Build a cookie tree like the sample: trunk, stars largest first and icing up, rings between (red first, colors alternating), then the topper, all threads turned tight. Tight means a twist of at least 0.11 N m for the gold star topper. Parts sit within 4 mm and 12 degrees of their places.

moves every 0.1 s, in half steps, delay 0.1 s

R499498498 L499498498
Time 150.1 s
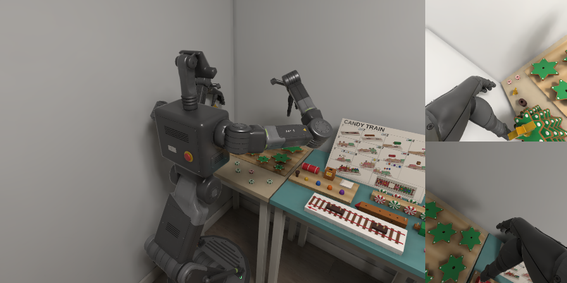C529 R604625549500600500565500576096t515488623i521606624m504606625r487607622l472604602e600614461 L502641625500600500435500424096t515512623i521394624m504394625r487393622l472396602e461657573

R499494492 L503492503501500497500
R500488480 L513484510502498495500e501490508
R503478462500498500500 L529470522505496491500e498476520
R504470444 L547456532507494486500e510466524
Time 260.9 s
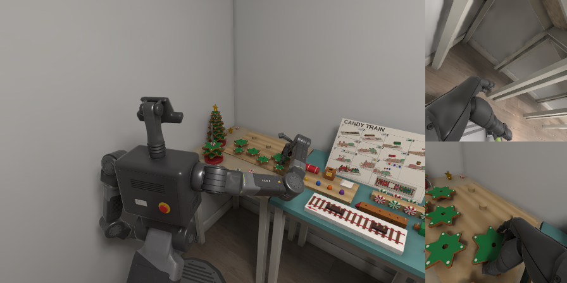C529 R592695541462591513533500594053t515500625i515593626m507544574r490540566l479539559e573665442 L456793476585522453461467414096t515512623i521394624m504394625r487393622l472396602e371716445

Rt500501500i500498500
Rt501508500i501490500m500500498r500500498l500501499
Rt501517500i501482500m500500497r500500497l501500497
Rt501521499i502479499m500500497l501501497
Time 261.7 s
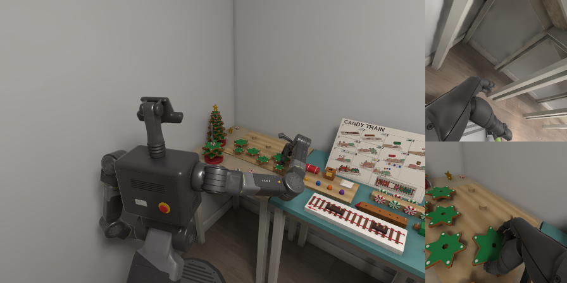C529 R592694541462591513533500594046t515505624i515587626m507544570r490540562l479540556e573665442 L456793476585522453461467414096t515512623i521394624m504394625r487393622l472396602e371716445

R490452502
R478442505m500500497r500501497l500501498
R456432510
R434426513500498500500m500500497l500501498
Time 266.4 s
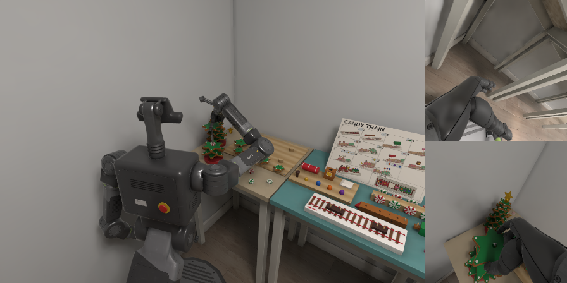C529 R493649558467594505518501598046t514505624i515587625m507545563r490543556l478542551e551650485 L456793476586522453461467414096t515512623i521394624m504394625r487393622l472396602e370716445

R500596500e513552475
R502588499e511548476
R500570500t502523499e506540480
R500546500
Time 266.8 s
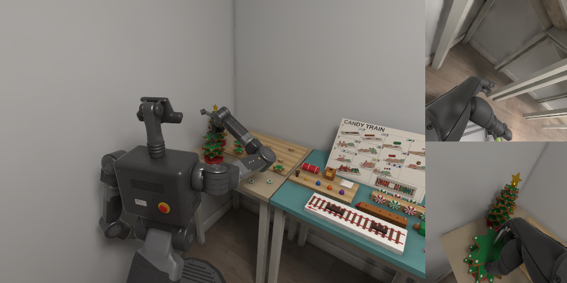C529 R493667558467594505518501598046t514505624i515587625m507545563r490543556l478542551e553659481 L456793476585522453461467414096t515512623i521394624m504394625r487393622l472396602e370716445

R500526500
R500512500
R500504500
hold
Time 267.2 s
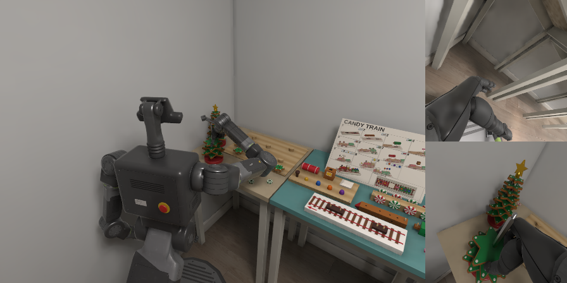C529 R493672558467594505518501598046t514505624i515587625m507545563r490543556l478542551e554661480 L456793476585522453461467414096t515512623i521394624m504394625r487393622l472396602e370716445

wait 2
R500500500t501511500i501489500
Rt499500500i500499500
Rt500499500i500501500
R500496500t500499500i500501500
R500484500t500499500i500502500
R500470500t500498500i500502500
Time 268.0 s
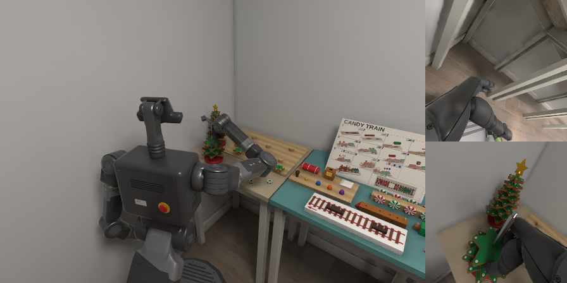C529 R493672558467594505518501598049t514502624i515589625m507545563r490543556l478542551e554661480 L456793476586522453461467414096t515512623i521394624m504394625r487393622l472396602e371716445

R505456496t500496500i500505500m500499504r500499502l500499503
R514452492501498502500t501497500m500498507r500498506
R540458476502494504500t501499500m500498507r500499505l501498506
R564472461501490506500m500500506r500499503l500499503
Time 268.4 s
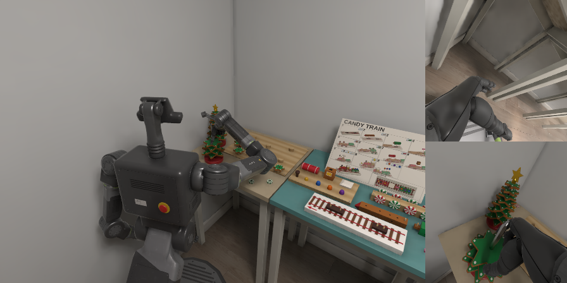C529 R494665557467594505518501598054t514499624i515593625m507544567r490542558l478541553e554658481 L456793476586522453461467414096t515512623i521394624m504394625r487393622l472396602e371716445

R585492446501488506500m500501504r500500502l500500503
R590508437501486506500r500500502l500500502
R591522432500486504500m500500502r500500502
R585526430499486503500r500500502
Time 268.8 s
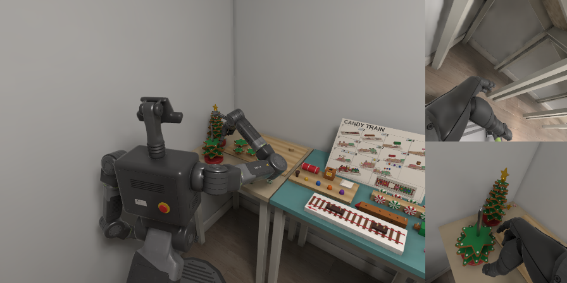C529 R508663548463593504511500599054t515499624i515594625m507544573r490541563l478540557e564659468 L456793476585522453461467414096t515512623i521394624m504394625r487393622l472396602e371716445

R585530430498484501500r500500502l501500501
R584532431500482500500e542496390
R582534432501480502500
R582534432501480502500r500499501l500499501
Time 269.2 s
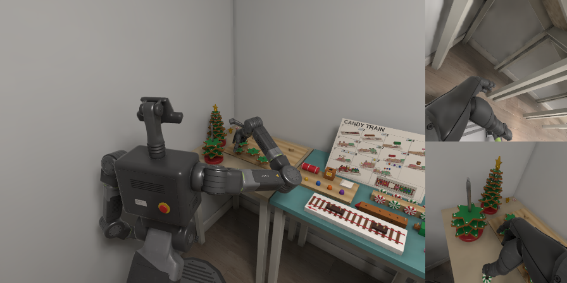C529 R525668534461592500500500600054t515499624i515594625m507543574r490541565l479540559e573661447 L456793476586522453461467414096t515512623i521394624m504394625r487393622l472396602e370716445

R582536432499478503500
R582538432498476501500
R578540434498476501500
R578540434500478500500
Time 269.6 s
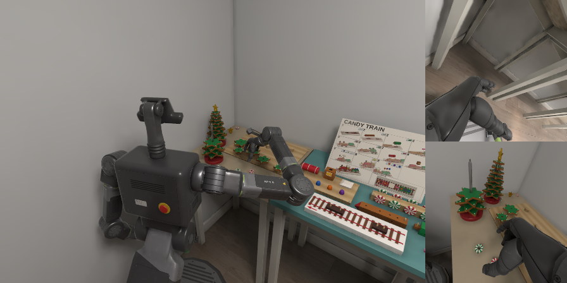C529 R541676520461592494485500599054t515499624i515594625m507543574r490540566l478539560e577658427 L456793476585522453461467414096t515512623i521394624m504394625r487393622l472396602e370716445

R580542433498480501500
R579542435498484501500
R574544440498486501500
R566544445500488500500
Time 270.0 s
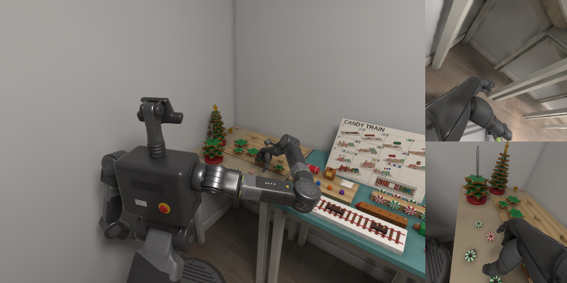C529 R557684506461591489473500596054t515499624i515594625m507543574r490540566l478539560e578651413 L456793476585522453461467414096t515512623i521394624m504394625r487393622l472396602e370716445

R545538463500492500500
R525530478
R509516492
R504506498499498498500
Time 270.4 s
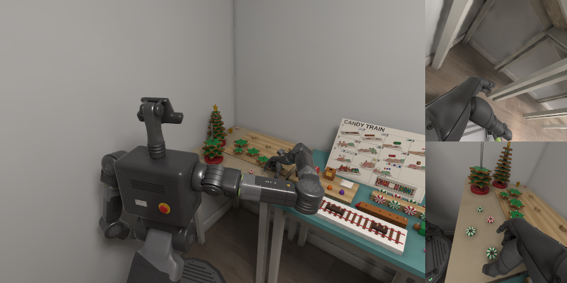C529 R566691498461591487467499594054t515499624i515594625m507543574r490540566l478539560e578646408 L456793476585522453461467414096t515512623i521394624m504394625r487393622l472396602e370716445

hold
hold
hold
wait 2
R497498503
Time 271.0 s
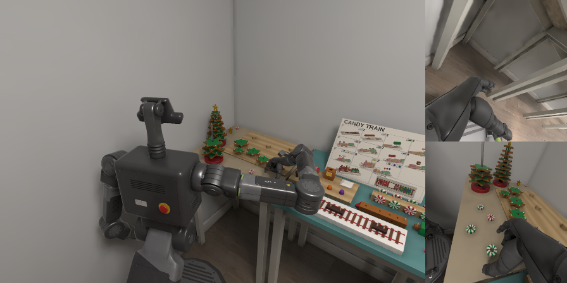C529 R567692497462591487466500594054t515499624i515594625m507543574r490540566l478539560e578646407 L456793476585522453461467414096t515512623i521394624m504394625r487393622l472396602e370716445

R496498506
hold
hold
hold
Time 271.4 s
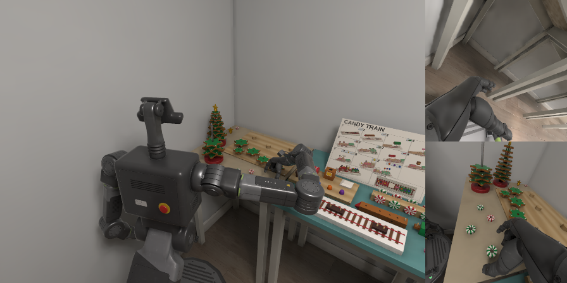C529 R567692498462591487466500594054t515499624i515594625m507543574r490540566l478539560e578647408 L456793476585522453461467414096t515512623i521394624m504394625r487393622l472396602e370716445

R501510502t500504500i500497500
R503524501t500509500i500492500
R503534501t500513500i500488500
R501534502t500512500i500488500
R499526503t500511500i500488500
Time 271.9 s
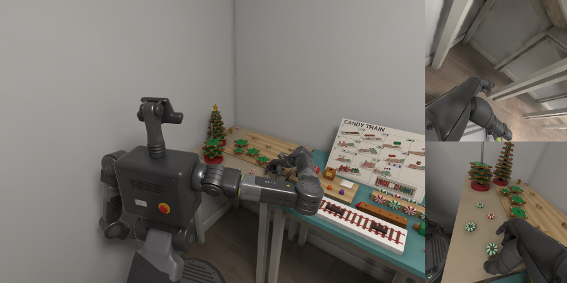C529 R567697497462591487466500594039t515510624i515584625m507543574r490540566l478539560e577649408 L456793476585522453461467414096t515512623i521394624m504394625r487393622l472396602e370716445

R499518503t500510500i500488500
Rt500509500i500488500
R499500503t500509500i500488500
R499484503t500509500i500494500
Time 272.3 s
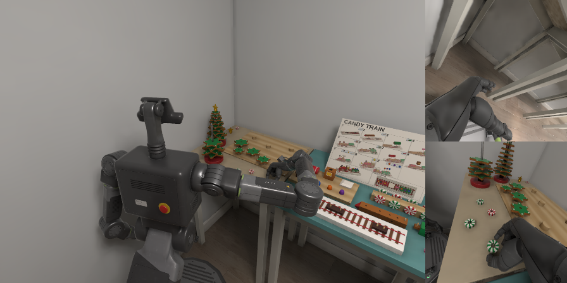C529 R567700497462591487466500594022t515520624i515571626m507543574r490540566l478539560e577650408 L456793476585522453461467414096t515512623i521394624m504394625r487393622l472396602e370716445

R497468503t500503500
R491448508t500503499i501493498m500500499r500500499l501500499
R479436518t501508497i502487496m500500497r500500497l501500497
R459426535t501512496i502485495
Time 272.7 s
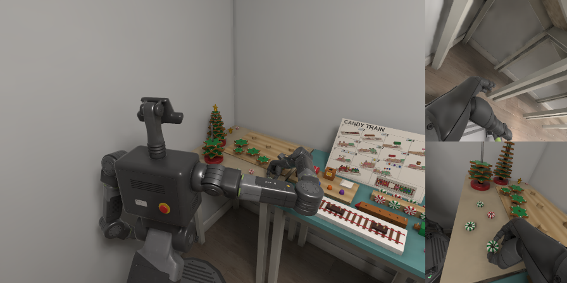C529 R567695498462591487466500594015t515524625i515566626m507543574r490540566l479539559e577648408 L456793476585522453461467414096t515512623i521394624m504394625r487393622l472396602e370716445

R441422550t501513497m500500497r500500497l501500497e503526547
R429420561t501514497i502487497m500500497r500500497l501501497e502534565
R425422563m500500497e500532576
R422426562t501512498i502489498m500500497r500500497l500500498e497528589
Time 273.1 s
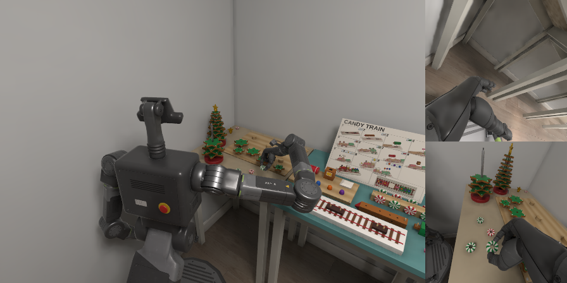C529 R557680506462592487466500594014t515524624i515563625m507544570r490540562l479539556e578652416 L456793476585522453461467414096t515512623i521394624m504394625r487393622l472396602e370716445

R420426563t500507499i501493498m500500497r500501497l500500498
R420428563t500505499i500494498m500500497
R418428566m500500497l500501499
R418430566m500501498r500502499
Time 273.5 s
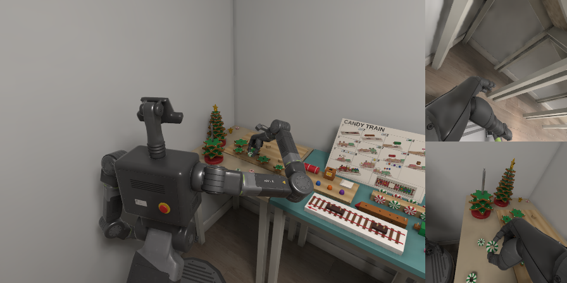C529 R540664520462591486466500594015t515524624i515564625m507544566r490541558l479540553e576657440 L456793476585522453461467414096t515512623i521394624m504394625r487393622l472396602e370716445

R417432564t501507499i501495499l500501500
R417432564
R417432564
R416434567
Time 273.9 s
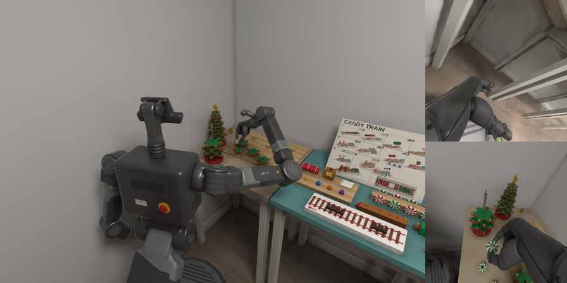C529 R524651532462591486466500594015t515524624i515564626m507545564r490542558l478541553e570653460 L456793476585522453461467414096t515512623i521394624m504394625r487393622l472396602e370716445

R414438568
R412444569
R411450571
R414460572t500507499i501492498e438456573
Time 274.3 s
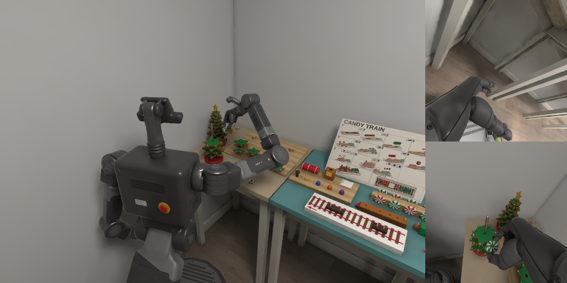C529 R508639546462591486466500594015t515524624i515565626m507545564r490542558l478541553e559645479 L456793476585522453461467414096t515512623i521394624m504394625r487393622l472396602e370716445

R422472566t500509498i501491497r499500499l500501499
R443488549t501510498i502489497m500500499
R464504528t501512497i502488496r500501499
R486506513t502513497r500501499l500500499
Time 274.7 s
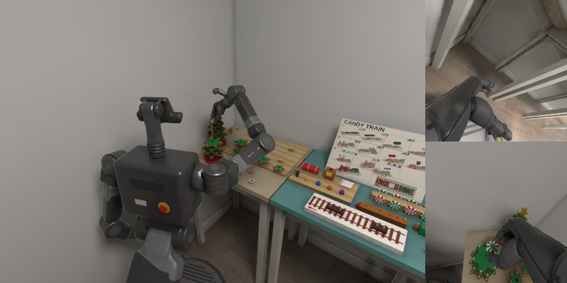C529 R494635558462591486466501594015t515524624i516564625m507545564r490542557l478542552e550640488 L456793476586522453461467414096t515512623i521394624m504394625r487393622l472396602e371716445

R497502503t501509498i501492498m500501499
Rt501506499i500495499
Rm500500501r500500501l501500501
Rt500505499r500499501
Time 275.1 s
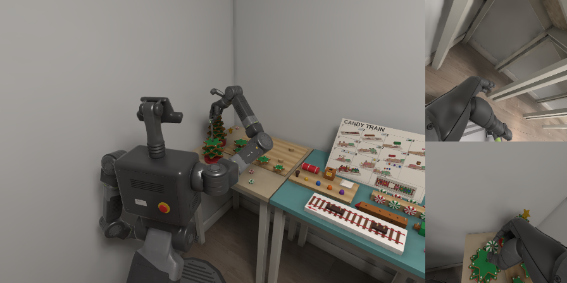C529 R493636559462591486466500594015t515525624i515564625m507545563r490543556l478542551e549640488 L456793476586522453461467414096t515512623i521394624m504394625r487393622l472396602e371716445

Rl501499501
hold
R501498497
hold
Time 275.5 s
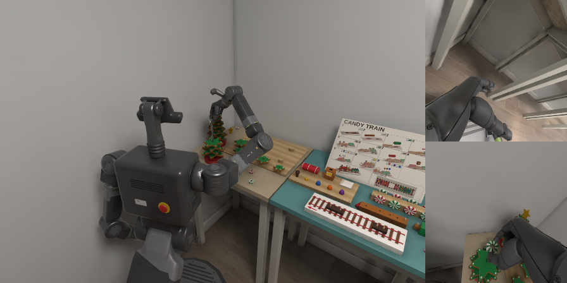C529 R493636559462591486466500594015t515524624i515565625m507545564r490542557l479541552e549640488 L456793476585522453461467414096t515512623i521394624m504394625r487393622l472396602e371716445

hold
hold
R500502500
R501504502
R501510502
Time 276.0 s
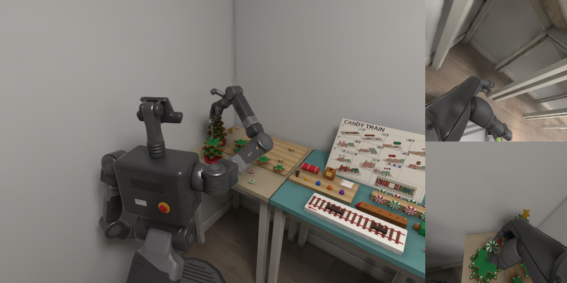C529 R493636558462591486466500594015t515524624i515565625m507545564r490542557l479541552e550640488 L456793476585522453461467414096t515512623i521394624m504394625r487393622l472396602e371716445

R499514503
R498520501
R500524500
R499524498
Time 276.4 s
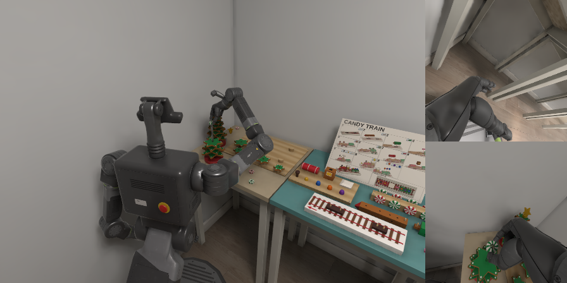C529 R493639559462591486466500594015t515524624i515565625m507545564r490542557l479541552e550642488 L456793476585522453461467414096t515512623i521394624m504394625r487393622l472396602e371716445

R500528500
R500544500
R500564500
R499584498
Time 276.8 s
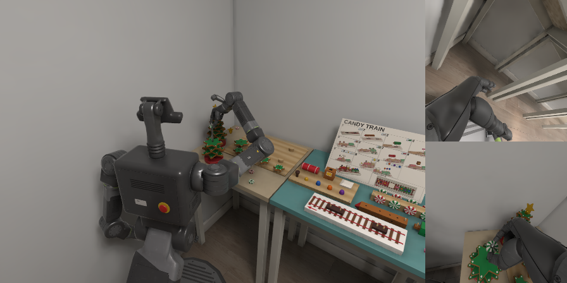C529 R493647559462591486466500594015t515524624i515565625m507545564r490542557l479541552e551648486 L456793476585522453461467414096t515512623i521394624m504394625r487393622l472396602e371716445

R499590498
R500582500
R500564500e509532481
R499542498
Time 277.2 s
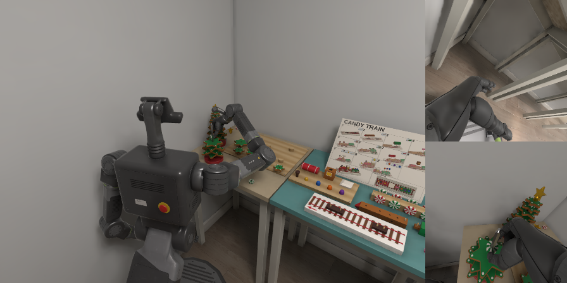C529 R493662559462591486466500594015t515524624i515565625m507545564r490542557l479541552e552656483 L456793476585522453461467414096t515512623i521394624m504394625r487393622l472396602e371716445

R499526498
R500510500
hold
hold
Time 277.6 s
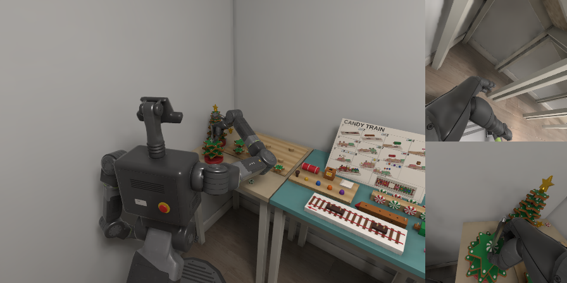C529 R493668559462591487466500594015t515524624i515565625m507545564r490542557l479541552e553659481 L456793476585522453461467414096t515512623i521394624m504394625r487393622l472396602e371716445

R500500500t500504499i501495499m500500501
R500502500t500501500i500498500
Rt500499500i500501500m500500499
R500498500t500499500i500501500m500500499
R500486500t500498500i500502500
R501472502t500497500i500503500
R509464507500506500500t500494500i500507500m500500502r500500501l500500501
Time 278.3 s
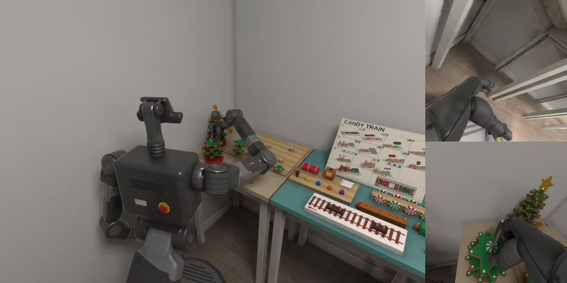C529 R493667559462591486466500594018t515523624i515567626m507545564r490542557l479541552e553659481 L456793476585522453461467414096t515512623i521394624m504394625r487393622l472396602e371716445

R522466515500512500500t500490500i500512500m500499505r500500502
R542478527500524500500t500486500i500516500m499500506r500497504l500499505
R560490542500532500500t500483500i500517500m499500506r500498506
R569502549500538500500t500482500i500518500m499500505
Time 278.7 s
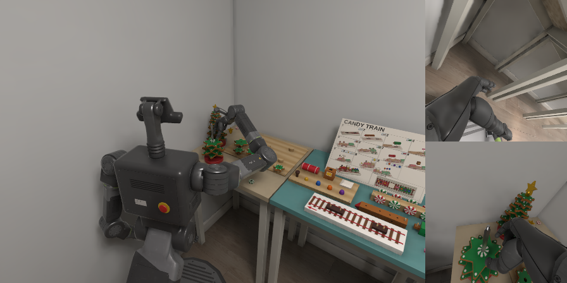C529 R499662563461591490477500597038t515510624i515582626m506544569r490540561l478540555e554655482 L456793476586522453461467414096t515512623i521394624m504394625r487393622l472396602e371716445

R572510551500542500500t500488500m500499504r500501503l500500502
R574520551500542500500t500495500r500500502l500500502
R574528551500542500500r500500502
R575538552502542499500
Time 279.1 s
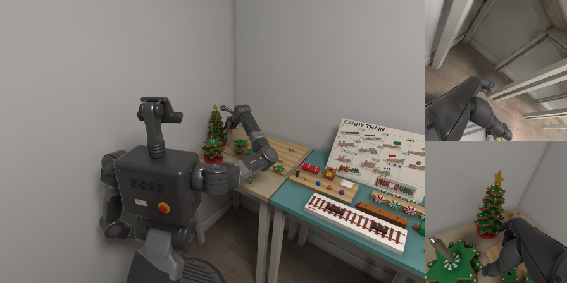C529 R513664573459591501504500600059t515496624i515597626m506543574r490540565l478540559e555654481 L456793476585522453461467414096t515512623i521394624m504394625r487393622l472396602e371716445

R577546556502544499500l501499501
R576554554502544499500
R570558550500542500500
R561562545499540498500
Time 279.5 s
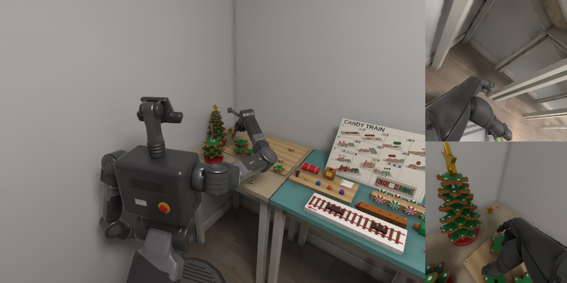C529 R529674584461591513533500595059t515496625i515597626m506543574r490540566l479539560e554656481 L456793476585522453461467414096t515512623i521394624m504394625r487393622l472396602e371716445

R552562541501536497500
R536554528502528499500e490510507
R520540515502516499500
R509518505
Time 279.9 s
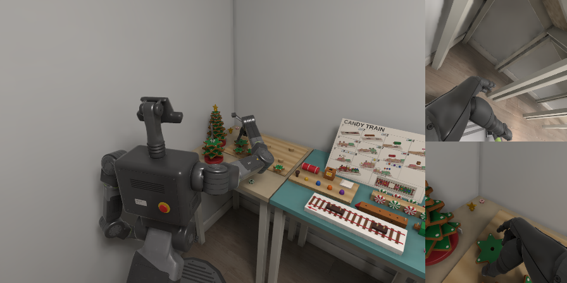C529 R538686591465591521552501585059t515496625i515597626m506543574r490540566l479539560e551659483 L456793476585522453461467414096t515512623i521394624m504394625r487393622l472396602e371716445

R501508502
R498500501500502500500
hold
hold
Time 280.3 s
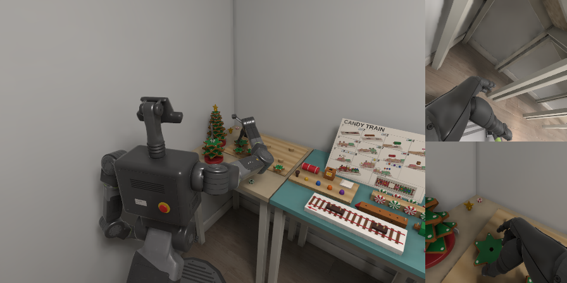C529 R539687592465591522554500584059t515496625i515597626m506543574r490540566l479539560e550659483 L456793476585522453461467414096t515512623i521394624m504394625r487393622l472396602e371716445

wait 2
R499508498
R500520500500498500500
R500530500
R498532501
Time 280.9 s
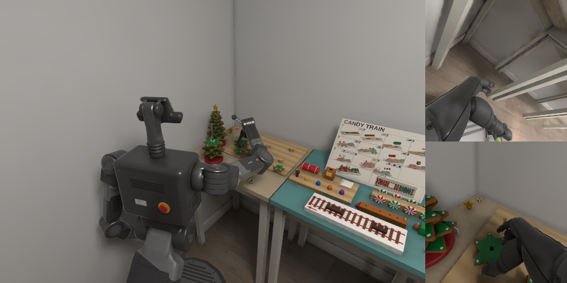C529 R539689592465591522554500584059t515496625i515597626m506543574r490540566l479539560e550660483 L456793476585522453461467414096t515512623i521394624m504394625r487393622l472396602e371716445

R497524499
R499516498
hold
R500500500
